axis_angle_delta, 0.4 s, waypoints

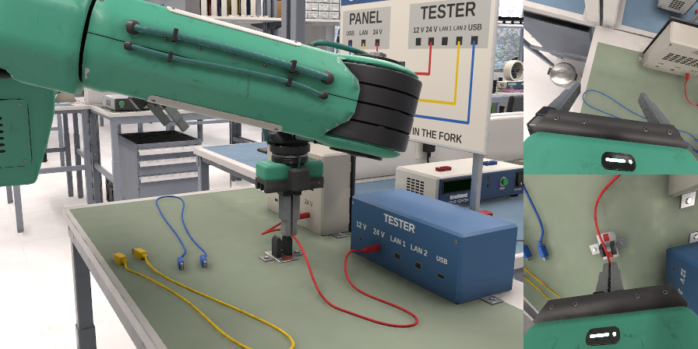R 533 26 62, 0 0 -100, 100 2 0, 2. L 444 481 204, 60 8 -79, 12 -99 0, 110. Base. Camera 108 -863 368, 38 90 -21, 92 -39 0

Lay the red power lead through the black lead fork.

right position: 0.0 0.0 -3.6; rotation: 0.09 -0.07 0.99 1.6; gripper: 0.0
left position: 0.0 0.0 0.0; rotation: 0.99 -0.06 -0.09 0.1
